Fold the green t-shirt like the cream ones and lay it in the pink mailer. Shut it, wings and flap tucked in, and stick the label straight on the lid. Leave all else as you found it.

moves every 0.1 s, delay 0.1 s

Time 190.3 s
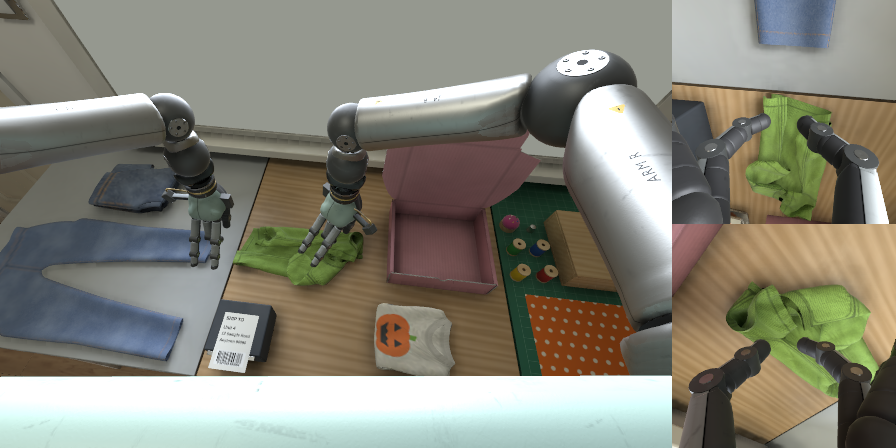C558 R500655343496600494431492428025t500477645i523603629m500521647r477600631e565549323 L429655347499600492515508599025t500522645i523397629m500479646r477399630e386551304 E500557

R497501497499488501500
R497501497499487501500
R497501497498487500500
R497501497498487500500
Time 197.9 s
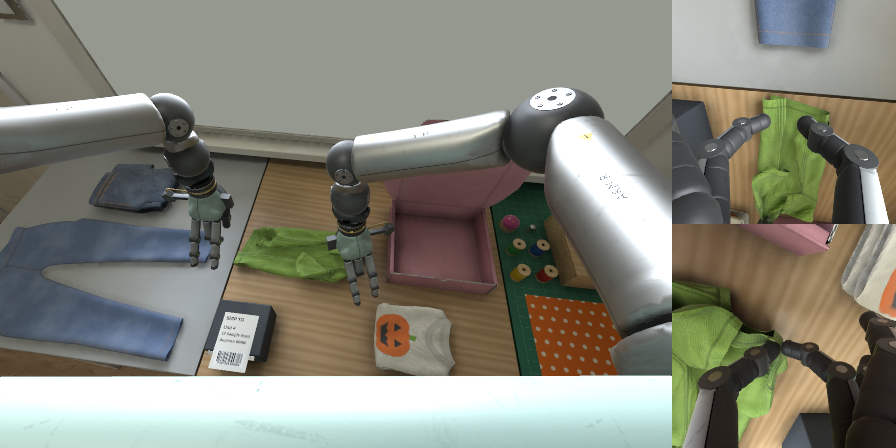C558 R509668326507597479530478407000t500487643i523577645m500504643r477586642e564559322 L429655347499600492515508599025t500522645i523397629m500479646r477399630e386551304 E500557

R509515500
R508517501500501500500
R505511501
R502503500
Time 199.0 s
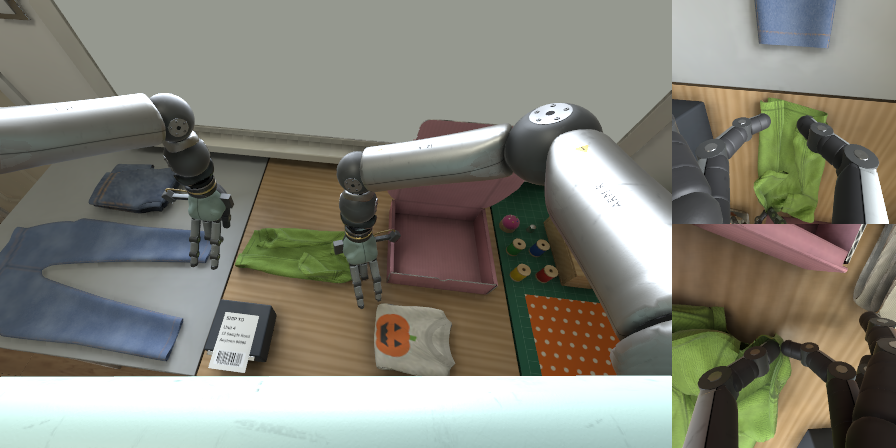C558 R512675326506598479528478406000t500487643i523577645m500504643r477586642e566563321 L429655347499600492515508599025t500522645i523397629m500479646r477399630e386551304 E500557

R502499497t500497502i500518489m500509503r500514490
R501499497t500495501i500514491m500511503r500512491
R501499497t500497501i500510493
R501500496t500495500i500507495m500507501
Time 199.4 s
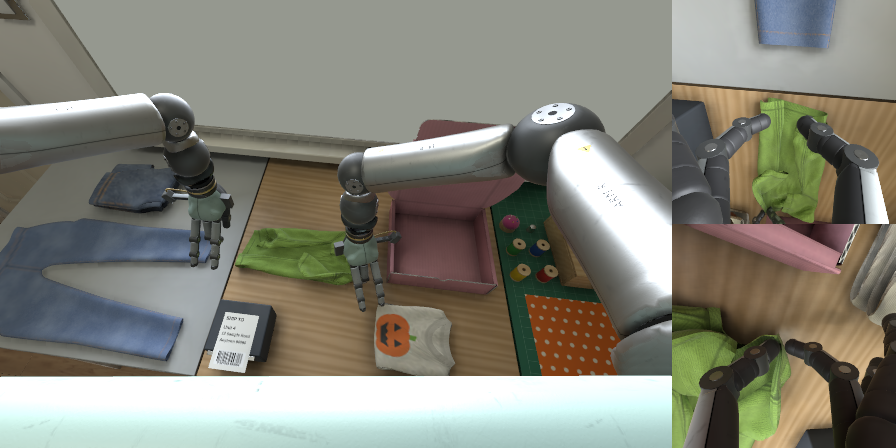C558 R513675325506598479528478406007t500486645i523594635m500511646r477595636e567563321 L429655347499600492515508599025t500522645i523397629m500479646r477399630e386551304 E500557

R502500496t500498500i500506495m500502500r500504497
R502499497t500495500m500504500r500504496
R502497497t500498500m500501500r500504496
R501489497t500495500m500504500
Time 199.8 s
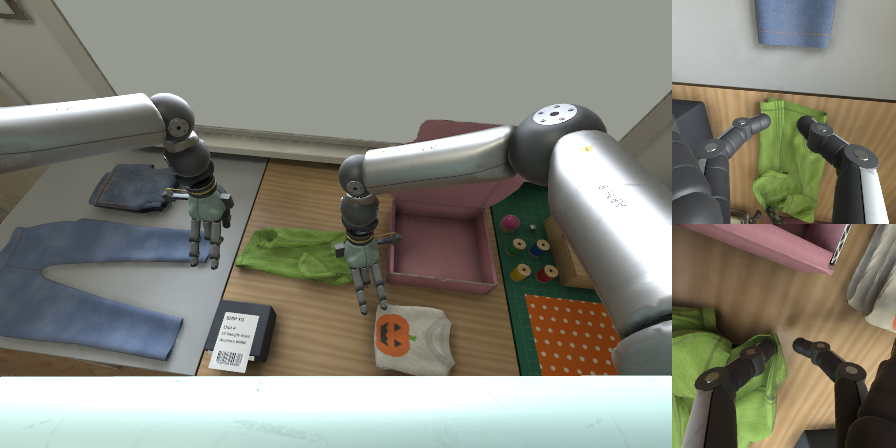C558 R513675324506598479528478406016t500482645i523602630m500516647r477599632e568563321 L429655347499600492515508599025t500522645i523397629m500479646r477399630e386551304 E500557

R501480497
R502477498500501500500m500503500e505484502
R502479498501503500500t500499500
R503481500502507500500
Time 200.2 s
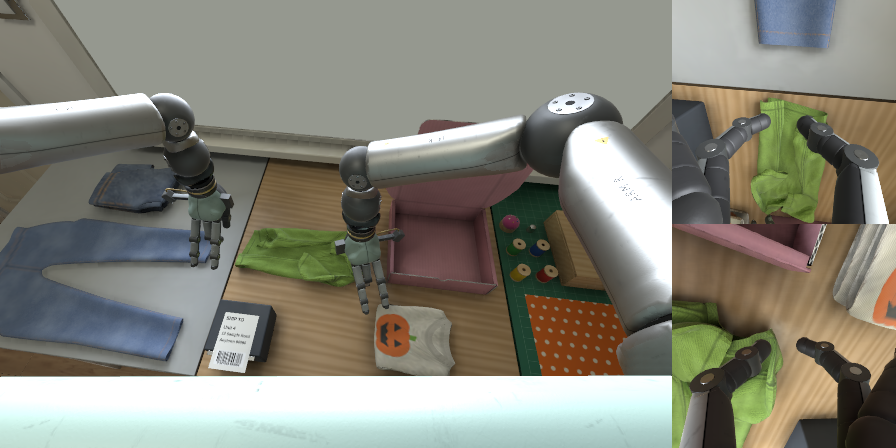C558 R513668323506598479527478406025t500478645i523603629m500520647r477602629e570559321 L429655347499600492515508599025t500522645i523397629m500479646r477399630e386551304 E500557

R503484502502510500500
R503485504503512500500
R504485506504513500500
R504486508503512501500
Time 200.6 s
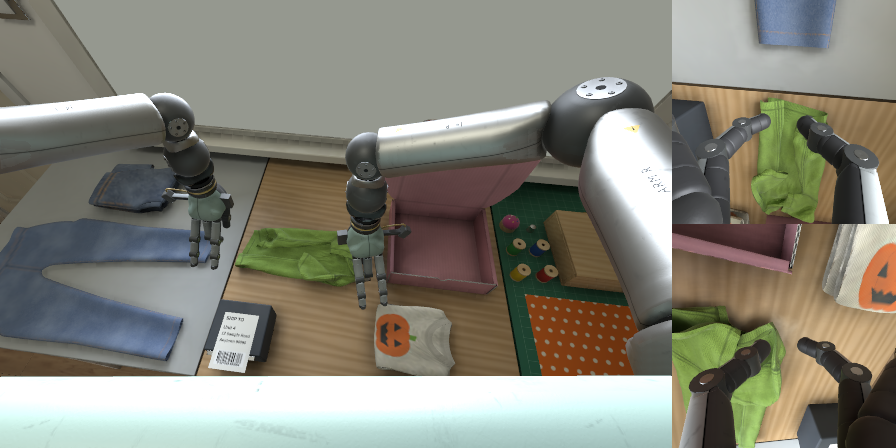C558 R514661325503598482514482403026t500477645i523603629m500521647r477603629e575555321 L429655347499600492515508599025t500522645i523397629m500479646r477399630e386551304 E500557

R505489510503512501500
R504492511503511500500
R504494511503510500500
R504496511503509500500
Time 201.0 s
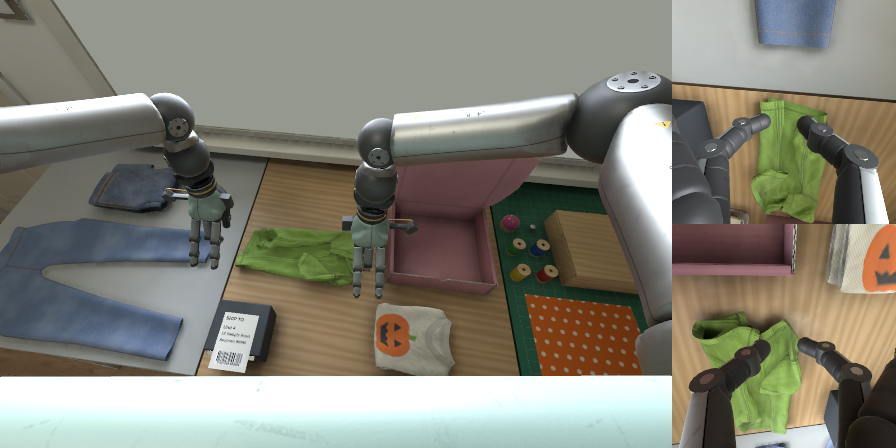C558 R515656329500599487496487401026t500477645i523603629m500521647r477603629e579553320 L428655347499600492515508599025t500522645i523397629m500479646r477399630e386551304 E500557

R503498510502508500500
R502499506
hold
R501499500501500500500
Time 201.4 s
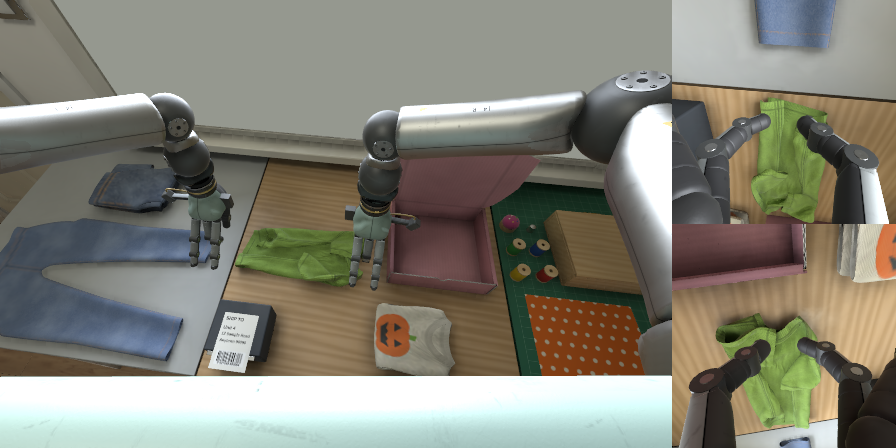C558 R516655334499599490486489402026t500477645i523603629m500521647r477603629e581553320 L428655347499600492515508599025t500522645i523397629m500479646r477399630e386551304 E500557

R501499499
hold
R501500499500501501500
R500500501500505501500
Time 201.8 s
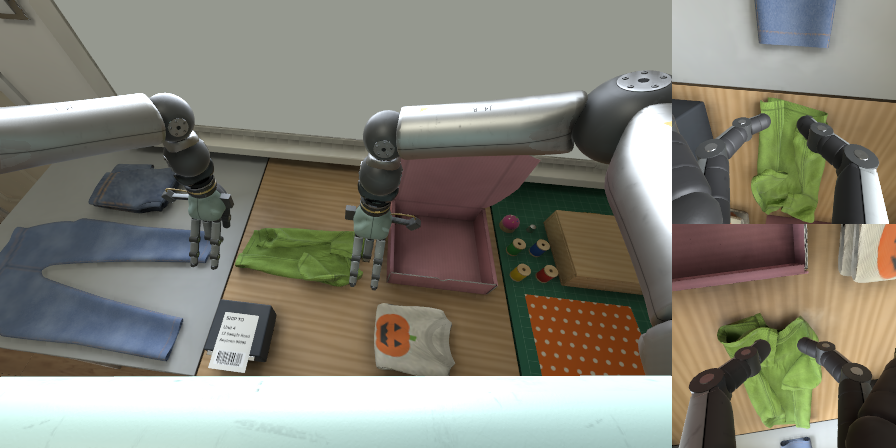C558 R517655334499600490486490402026t500477645i523603629m500521647r477603629e581553320 L429655347499600492515508599025t500522645i523397629m500479646r477399630e386551304 E500557

R500500503500508500500
R500500504500510500500
R500501504500511500500
R500501504500511500500
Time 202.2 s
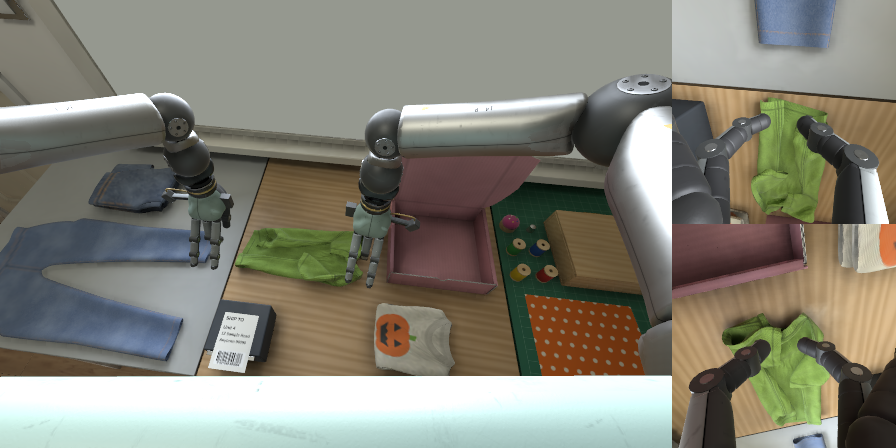C558 R516655335497599490475490404026t500477645i523603629m500521647r477603629e582554319 L428655347499600492515508599025t500522645i523397629m500479646r477399630e386551304 E500557

R499501504500512500500
R500501505500512501500
R500501505500512501500
R500502504500513500500
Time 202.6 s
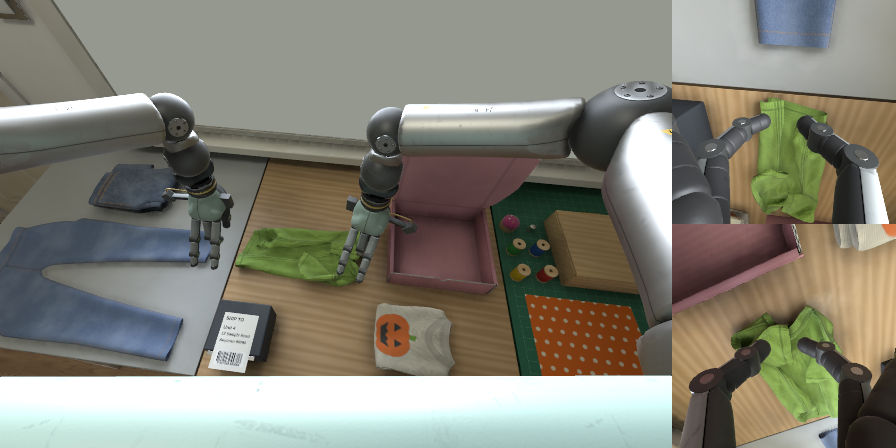C558 R516656338495599491459490410026t500477645i523603629m500521647r477603629e582555319 L429655347499600492515508599025t500522645i523397629m500479646r477399630e386551304 E500557

R500502504500514500500
R499502505500515500500
R500502505500515500500e498504500
R500503504500516501500e500502500
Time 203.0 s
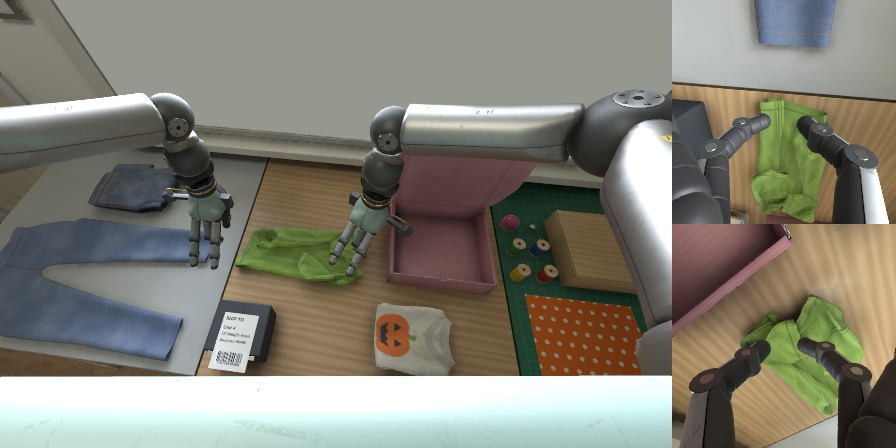C558 R515657340493599492440489420026t500477645i523603629m500521647r477603629e583558319 L428655347499600492515508599025t500522645i523397629m500479646r477399630e386551304 E500557

R500503504500516501500e501505499
R500504503500516500500e499509499
R500504503500517500500e499508499
R500504503500517501500
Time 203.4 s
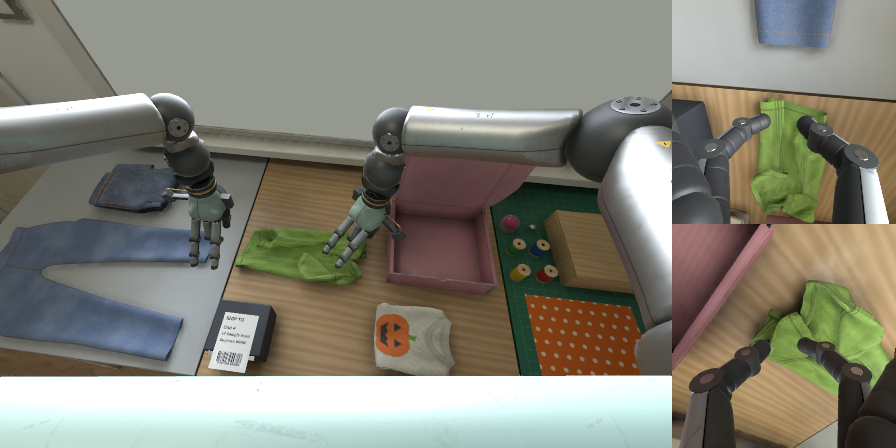C558 R515659342491599493423489437026t500477645i523603629m500521647r477603629e583560318 L428655347499600492515508599025t500522645i523397629m500479646r477399630e386551304 E500557

R500504503500517501500
R501504502500517500500
R500503501500516500500
R500503501500516500500
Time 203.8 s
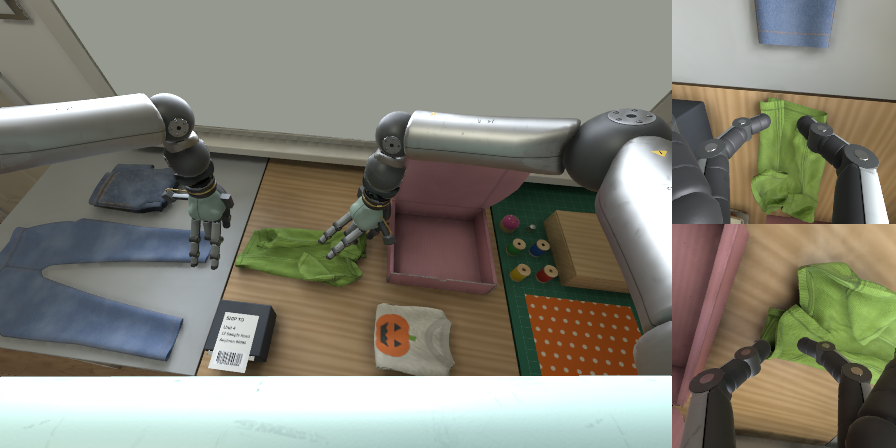C558 R514661344489599495410488459026t500477645i523603629m500521647r477603629e584563317 L428655347499600492515508599025t500522645i523397629m500479646r477399630e386551304 E500557

R500503501500516500500
R500503501500515500500
R500504500500514501500
R500504500500514501500
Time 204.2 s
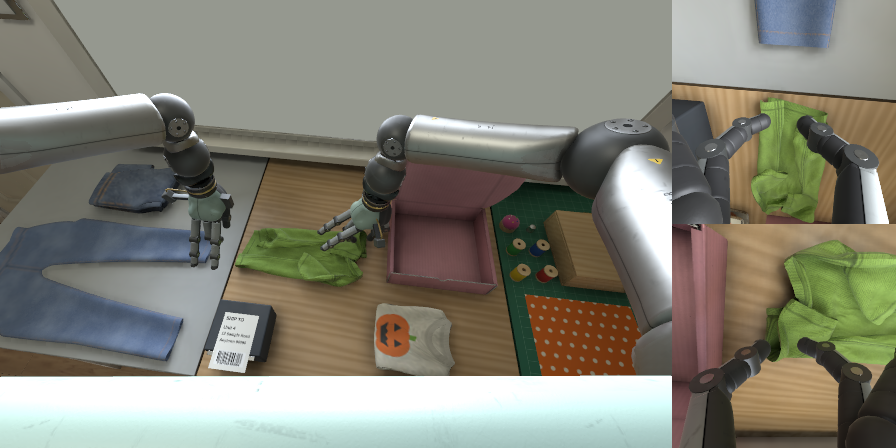C558 R514663345489599498402488482026t500477645i523603629m500521647r477603629e585566316 L428655347499600492515508599025t500522645i523397629m500479646r477399630e386551304 E500557

R500504500500513500500
R500505500500512500500
R500506500501511500500
R501507500501511500500
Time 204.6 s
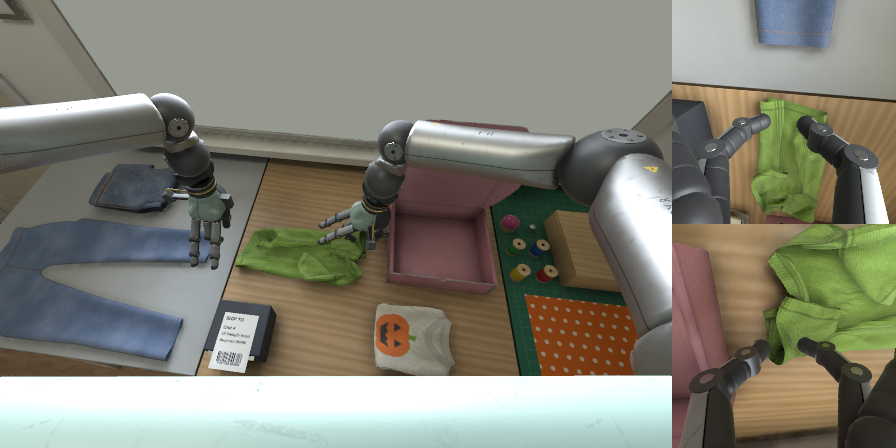C558 R514665346488599500401488501026t500477645i523603629m500521647r477603629e585569315 L428655347499600492515508599025t500522645i523397629m500479646r477399630e386551304 E500557

R501509499500510500500
R501515499e494507500
R500521499t500502500m500498500e493508500
R500515499500500500500i500499501m500496499r500499501
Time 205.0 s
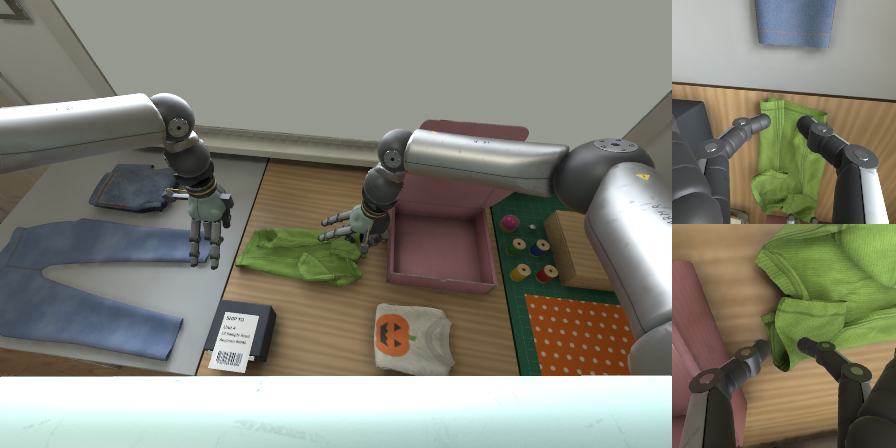C558 R514670346488599501402488514026t500477645i523603629m500521647r477603629e585572315 L428655347499600492515508599025t500522645i523397629m500479646r477399630e386551304 E500557

R499505499t500506498i500496503m500490497r500497503
R498499499t500502500i500500501m500498500r500501500
R499499499t500502500m500498500r500501500
R499499499t500507498i500498502m500491497r500498502
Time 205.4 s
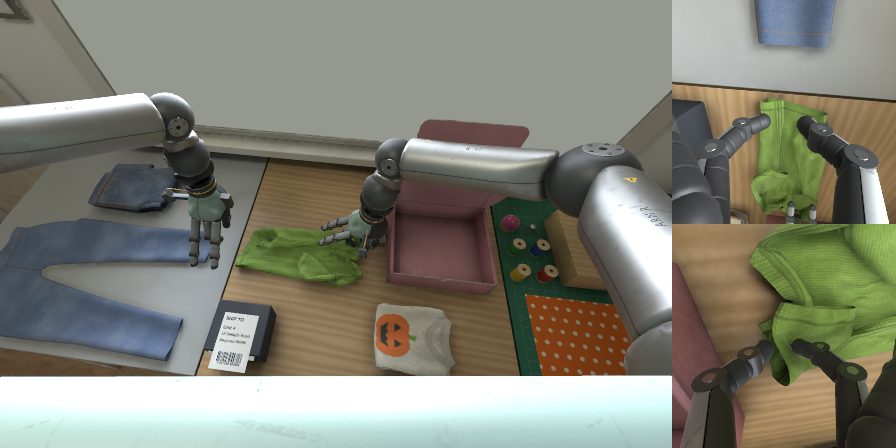C558 R513674346488599501402488515016t500481644i523601630m500515645r477602630e583573315 L429655347499600492515508599025t500522645i523397629m500479646r477399630e386551304 E500557

R498499500t500501501i500501500m500499501r500500499
Rt500503501m500499502r500501499
R499499499t500502501m500500502
R498499499t500504500
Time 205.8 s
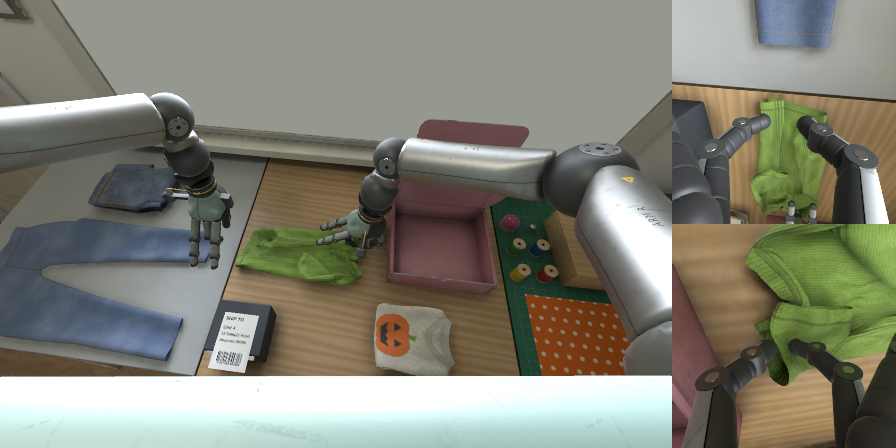C558 R512674346488599501402488515011t500484645i523602629m500513646r477600631e582573315 L428655347499600492515508599025t500522645i523397629m500479646r477399630e386551304 E500557

R498500499t500504498m500493497r500502498
R498500499t500510496i500498502m500484493r500499501
Rt500515493i500495504m500477488r500495504
Ri500492506r500493505
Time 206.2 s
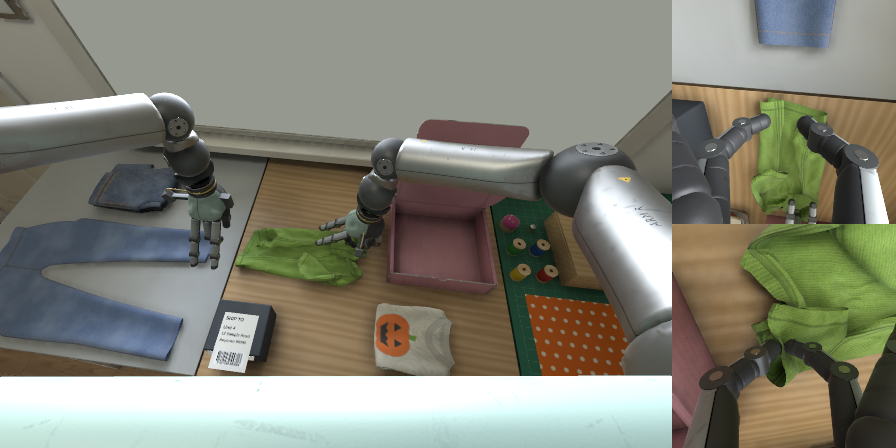C558 R511674346488599501402488515000t500488643i523601631m500506644r477600632e581574315 L428655347499600492515508599025t500522645i523397629m500479646r477399630e386551304 E500557

Ri500493505r500493505
Rt500513494i500493505m500480490r500493505
Ri500493504r500493504
R500499500i500493504r500493504
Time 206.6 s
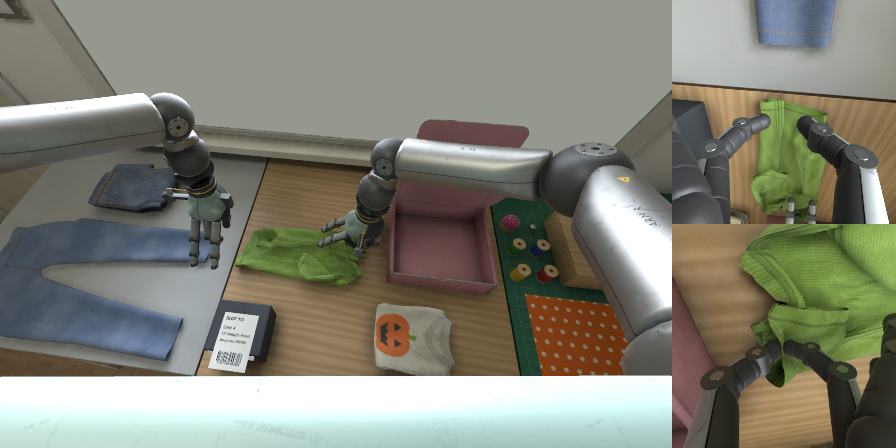C558 R511674346488599501402488515000t500489643i523592637m500506644r477592638e581574315 L428655347499600492515508599025t500522645i523397629m500479646r477399630e386551304 E500557

Rt500514494i500493504m500480489r500493504
Ri500493504r500493504
R501499498i500493504r500494503
R499496496501503500500
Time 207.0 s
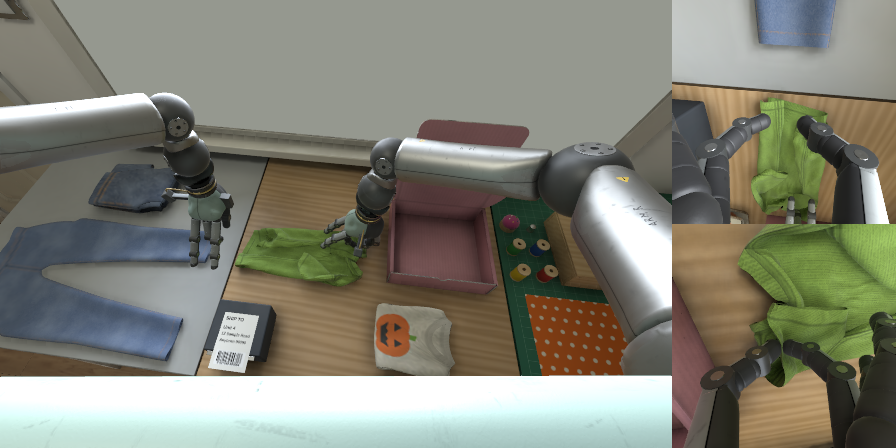C558 R511674346488599501402488515000t500489644i523584642m500506645r477583643e581574315 L429655347499600492515508599025t500522645i523397629m500479646r477399630e386551304 E500557

R498493494501505500500r500497501
R497492493500506500500r500498501
R496492492500507500500
R495493492500507500500
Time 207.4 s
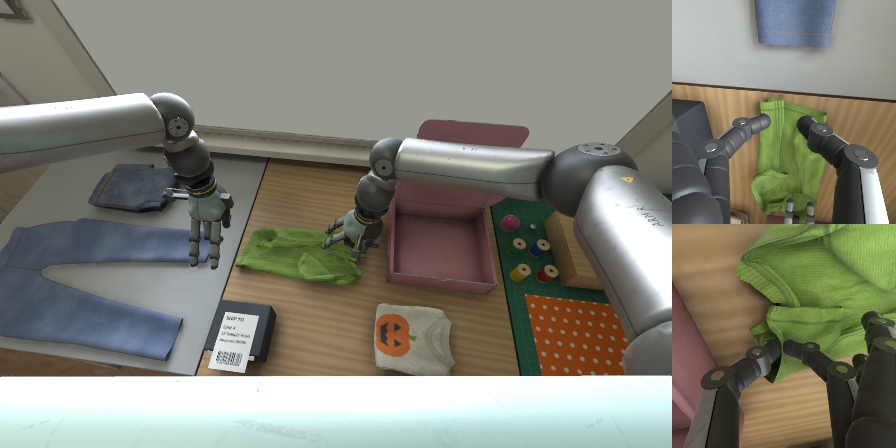C558 R510672345488599503403488520000t500489644i523579645m500506645r477578645e582573315 L428655347499600492515508599025t500522645i523397629m500479646r477399630e386551304 E500557

R496495492500508500500
R496498491500509500500
R495499491500509500500
R494499492500509500500
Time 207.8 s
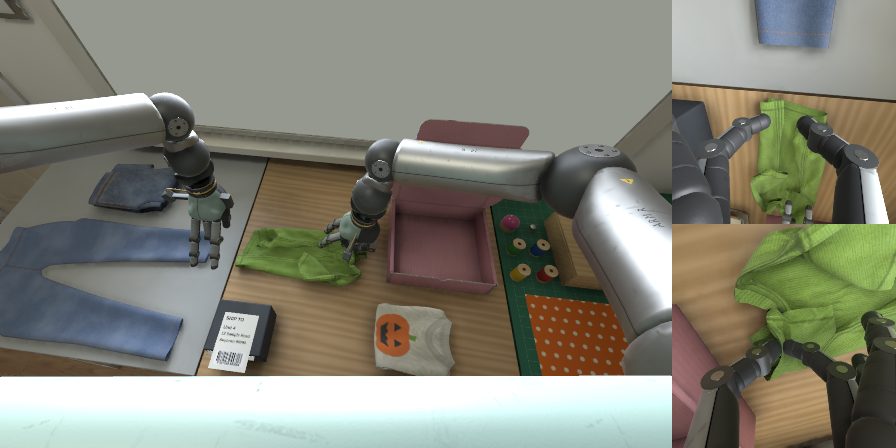C558 R508670341489599504406488532000t500489644i523579645m500506645r477578645e582574315 L428655347499600492515508599025t500522645i523397629m500479646r477399630e386551304 E500557

R495500493500509500500
R495500492500508500500
R495500492500508500500
R495501492500507500500
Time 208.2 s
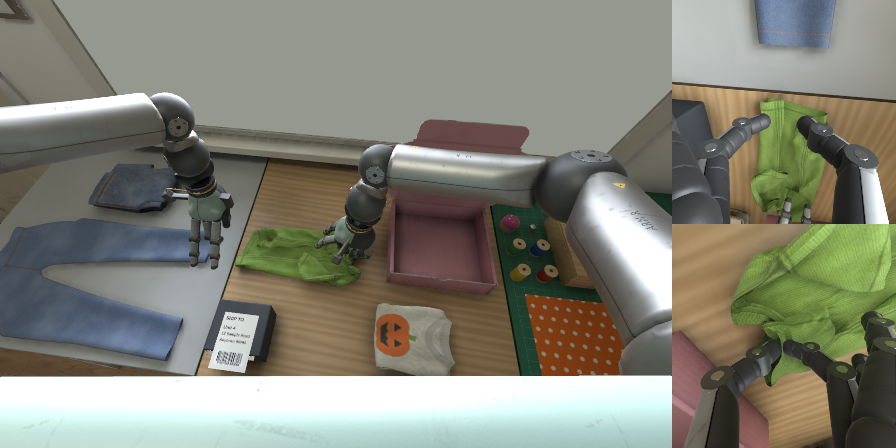C558 R505670338489599505411488544000t500489644i523579645m500506645r477578645e581576314 L429655347499600492515508599025t500522645i523397629m500479646r477399630e386551304 E500557

R494503492500505501500
R493506491
R494508491
R497506494
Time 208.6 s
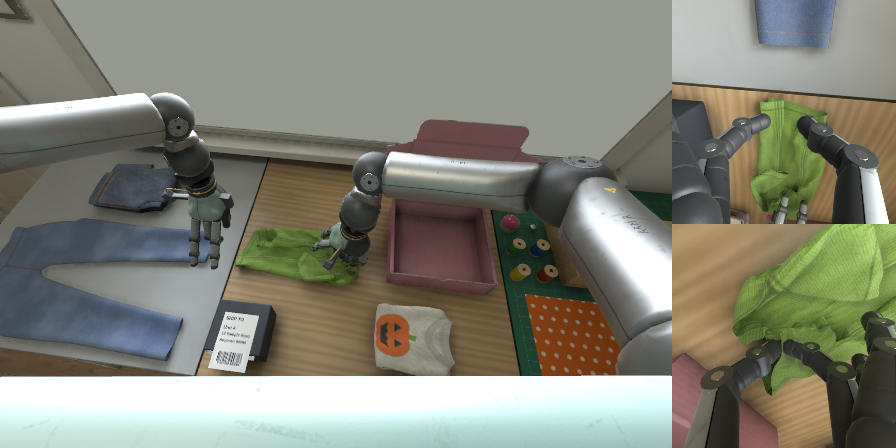C558 R503672335489599506415488551000t500489644i523579645m500506645r477578645e579579314 L429655347499600492515508599025t500522645i523397629m500479646r477399630e386551304 E500557

hold
hold
hold
Rt500513494i500502499m500482490r500502499
Rt500507497i500511494m500491496r500512494
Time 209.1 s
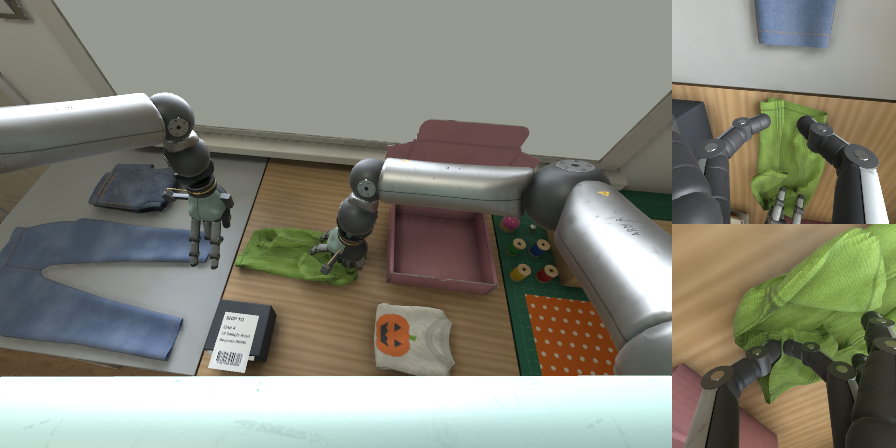C558 R502673334489599506415488551000t500489644i523579645m500506645r477578645e578580314 L429655347499600492515508599025t500522645i523397629m500479646r477399630e386551304 E500557

Rt500500501i500514492m500502501r500519488
Rt500497501i500518487m500506502r500518488
Rt500494501i500515489m500510502r500514489
hold
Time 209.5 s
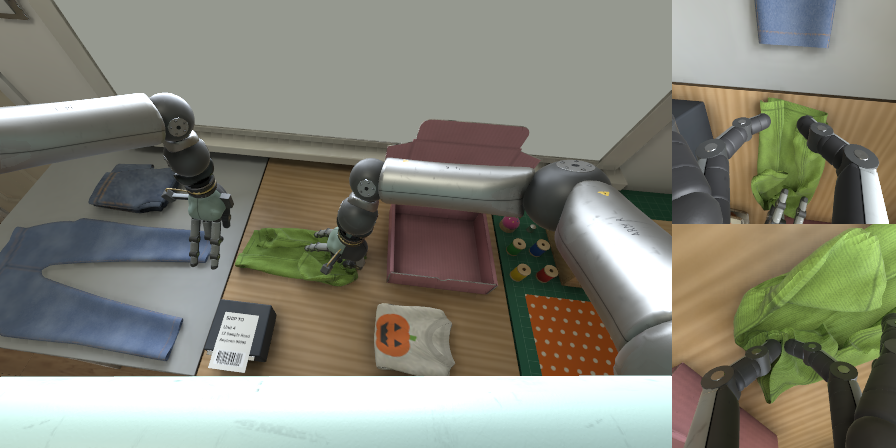C558 R502673334489599506415488551004t500488644i523595635m500509646r477596634e578580314 L429655347499600492515508599025t500522645i523397629m500479646r477399630e386551304 E500557

Rm500505500
Rm500501500
Rt500497500m500502500
hold
R500498499t500497500m500503500
Rt500497500m500504500
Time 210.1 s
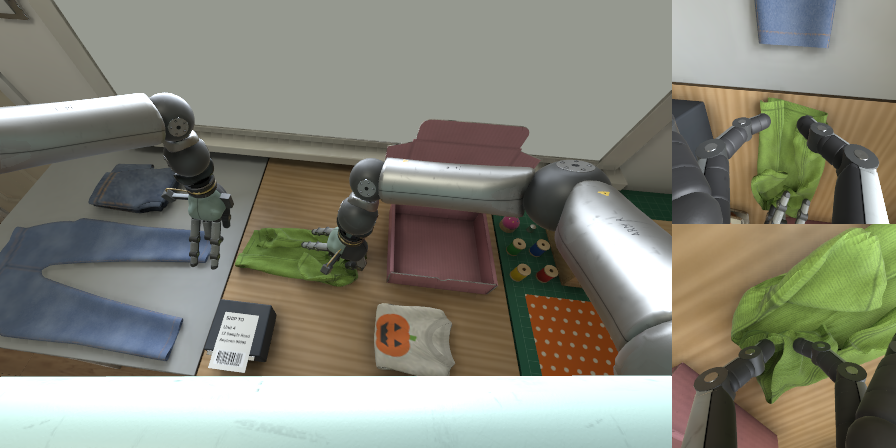C558 R502673334489599506415488551018t500481645i523603629m500517647r477602629e578580314 L429655347499600492515508599025t500522645i523397629m500479646r477399630e386551304 E500557

Rm500503500
Rt500498500
R501492499t500498500m500502500
R501479499m500501500e500485506
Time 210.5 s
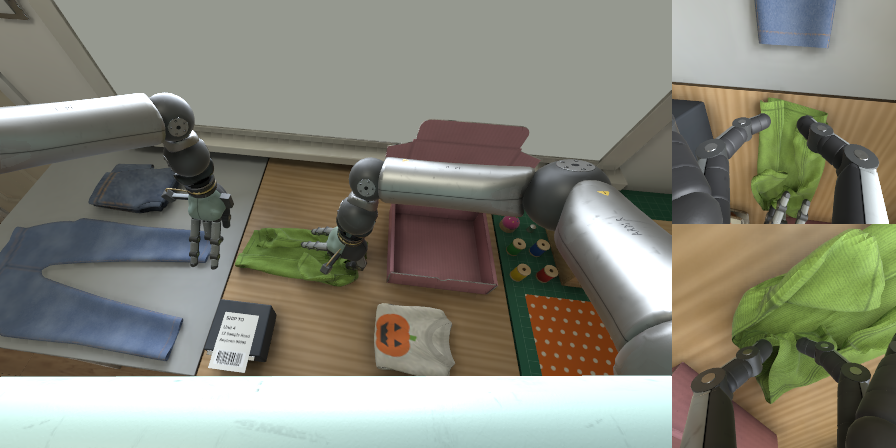C558 R502673334489599506415488551023t500479645i523603629m500520647r477602629e578580314 L429655347499600492515508599025t500522645i523397629m500479646r477399630e386551304 E500557

R500474499500499500500e499477509
R501479499500496499500e498479508
R501486499500492499500e498486505
R501490500500489500500e499490503
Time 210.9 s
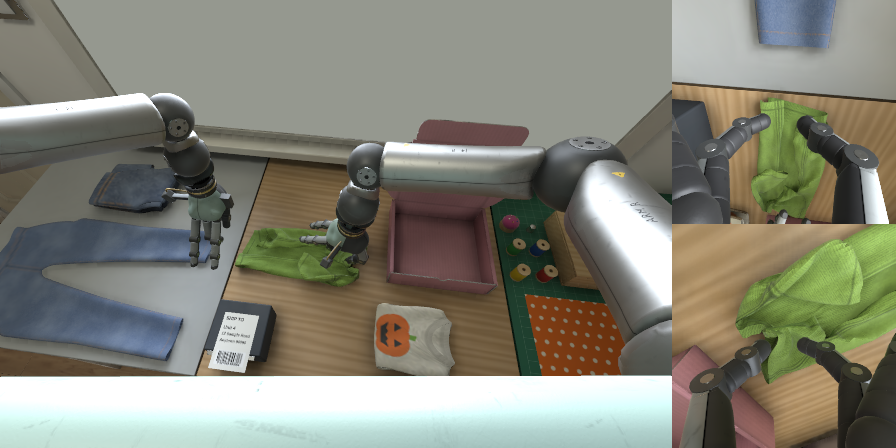C558 R502664334490599506413488547025t500478645i523603629m500521647r477602629e579572316 L429655347499600492515508599025t500522645i523397629m500479646r477399630e386551304 E500557

R501492500500488500500
R502492499500487499500
R502492498500486499500
R502492498500485499500
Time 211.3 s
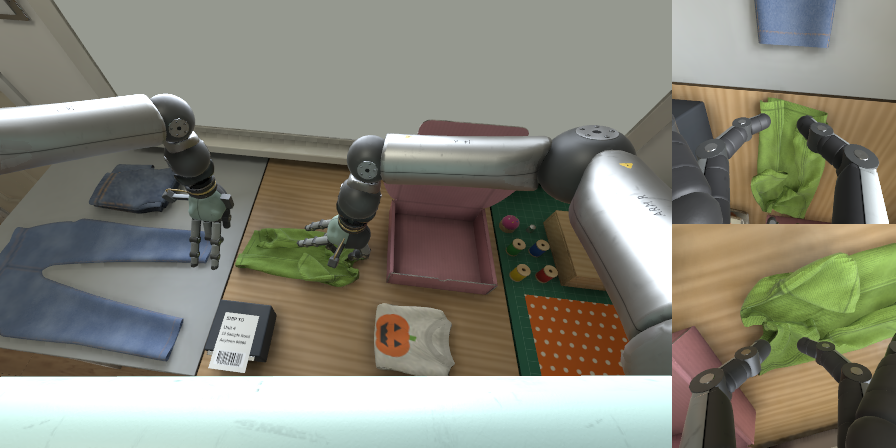C558 R502661334490599504405489530025t500478645i523603629m500521647r477602629e579569317 L428655347499600492515508599025t500522645i523397629m500479646r477399630e386552304 E500557

R503492498500484499500
R503492498500484500500e500488503
R504492498500483500500e501482504
R505493498501483499500e499482504
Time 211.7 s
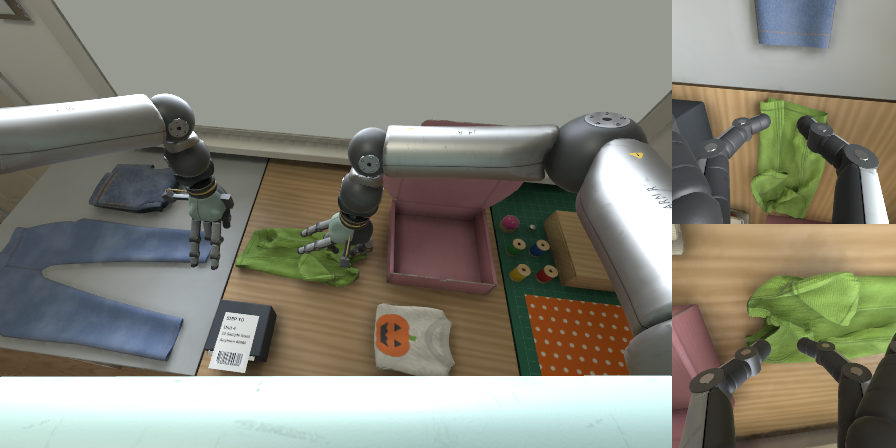C558 R503658333490599502401490506025t500478645i523603629m500521647r477602629e579565318 L429655347499600492515508599025t500522645i523397629m500479646r477399630e386551304 E500557

R505494498501482499500e499485503
R505494497500482499500e499489502
R506494498500482499500e500493501
R507495497500482499500
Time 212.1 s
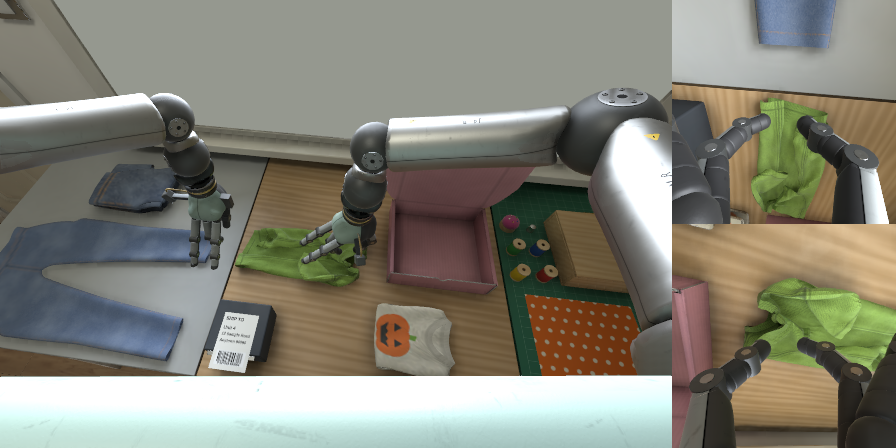C558 R505655333491600500403491479025t500478645i523603629m500521647r477602629e579558320 L429655347499600492515508599025t500522645i523397629m500479646r477399630e386551304 E500557

R507496497500483499500
R507496497500484499500
R507496496500484499500
R508497496500484499500
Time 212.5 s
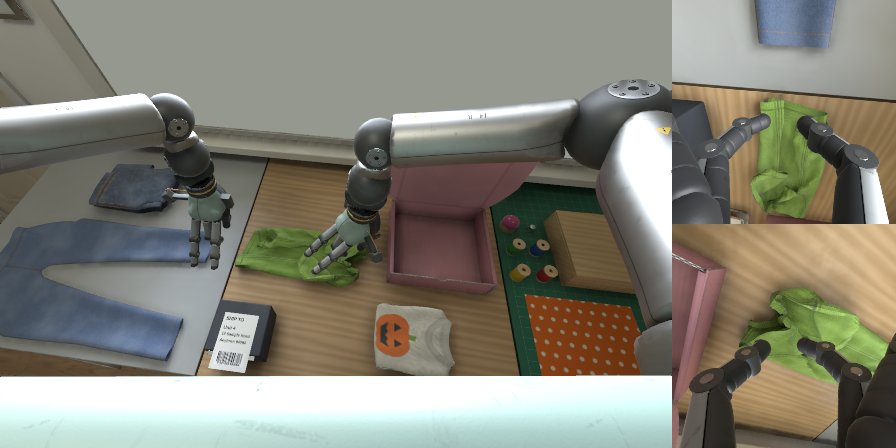C558 R508654332493600498411493455025t500478645i523603629m500521647r477602629e580555320 L428655347499600492515508599025t500522645i523397629m500479646r477399630e386551304 E500557

R508498497500485499500
R508498497500486500500
R508498496500486500500
R508498496501487499500
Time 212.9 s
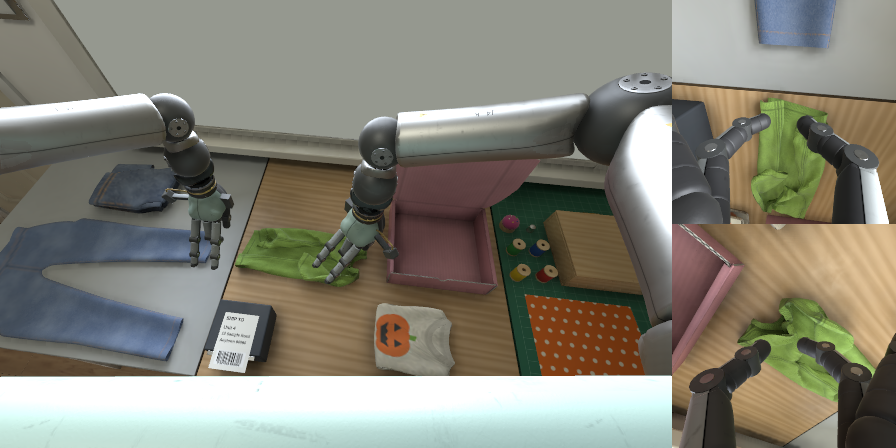C558 R511653331494600496424493436025t500478645i523603629m500521647r477602629e582553320 L429655347499600492515508599025t500522645i523397629m500479646r477399630e386551304 E500557

R507498496501488499500
R507499497500488499500
R507499497500488499500
R507499497500489500500
